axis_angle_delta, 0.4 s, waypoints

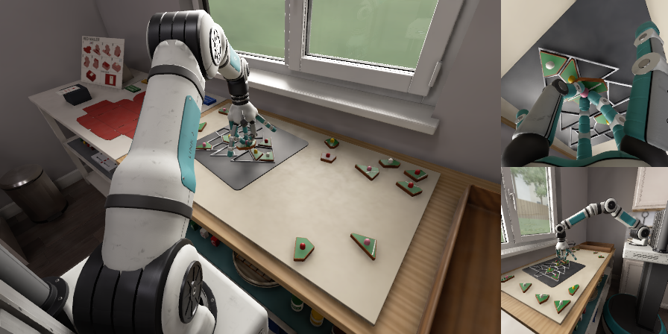R 619 343 85, -2 -8 -100, 15 99 -9, 11, tips 0 -14 146, 102 -34 138, 8 11 146, -8 11 146, -107 -35 135. Base. Camera 44 -211 613, 56 53 -63, 64 -76 -7

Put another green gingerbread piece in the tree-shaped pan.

position: 3.4 7.4 -1.3; rotation: 0.02 -0.02 1.00 15.2; gripper: 0.0; thumb: 0.0 0.4 -0.2; index: 0.0 0.0 0.0; middle: -0.1 -0.2 -0.1; ring: 0.2 -0.3 -0.1; little: -0.1 0.0 0.0
base: 0.0 0.0 0.0
